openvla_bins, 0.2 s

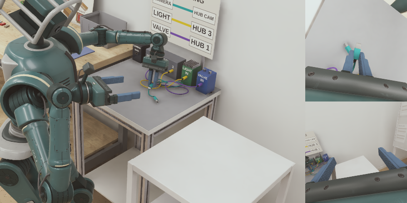R -75 -43 1354, 89 -13 44, 45 42 -79, 110. L -2 -81 2085, -16 95 27, -91 -24 33, 14. Base. Camera 1100, 6 -85 -52

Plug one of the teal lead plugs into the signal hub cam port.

128 128 128 128 128 128 255 124 112 137 130 71 94 1 128 128 128
